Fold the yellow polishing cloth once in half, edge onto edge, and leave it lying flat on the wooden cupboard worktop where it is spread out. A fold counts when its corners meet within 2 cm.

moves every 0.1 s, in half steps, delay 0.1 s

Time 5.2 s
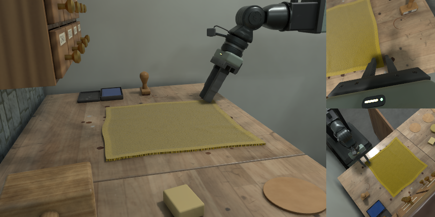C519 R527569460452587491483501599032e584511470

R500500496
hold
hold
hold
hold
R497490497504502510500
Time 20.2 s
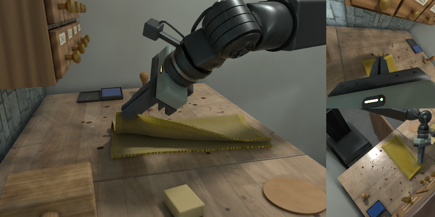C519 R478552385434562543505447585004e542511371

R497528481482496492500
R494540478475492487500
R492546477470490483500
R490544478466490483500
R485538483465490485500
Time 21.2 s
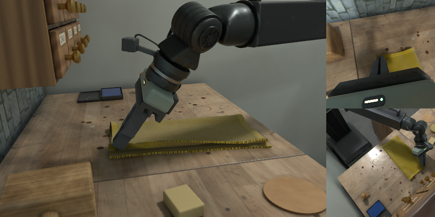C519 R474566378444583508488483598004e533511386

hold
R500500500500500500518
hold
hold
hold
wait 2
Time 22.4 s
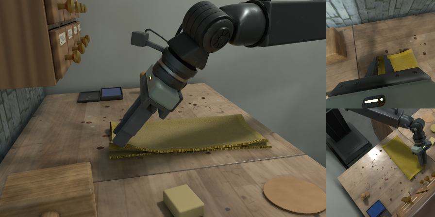C519 R474562378435576507490483598022e537511386

R532430516481490540540
R552434526474488535540
R572446535478490526540
R583462540484492517540
R588474544489494511540
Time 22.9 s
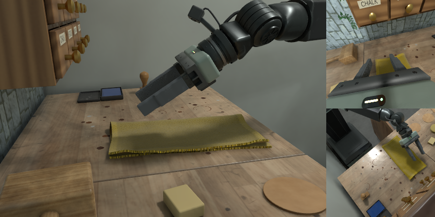C519 R487546384415552490486496599062e562511402

R588482544492496508540
R591490543496498505525
R591494543499500502500
R570498534
R545500521
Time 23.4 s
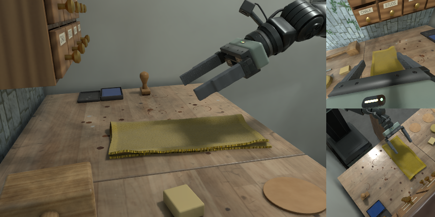C519 R512542396413547485483500599110e589511418

R519502510
hold
hold
hold
hold
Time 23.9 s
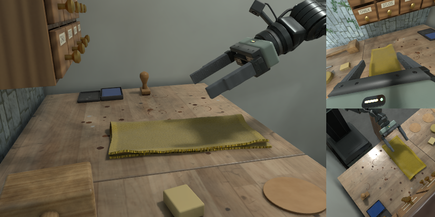C519 R516543398413547485483500599110e595511421

hold
hold
hold
hold
hold
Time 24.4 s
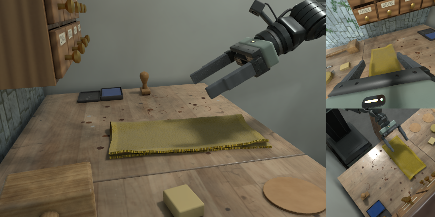C519 R516543398413547485483500599110e595511421

hold
hold
hold
hold
hold
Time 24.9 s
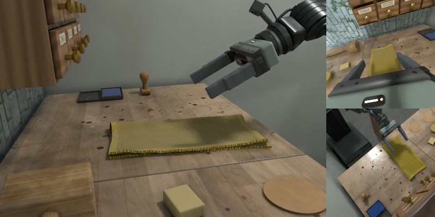C519 R516543398413547485483500599110e595511421

done
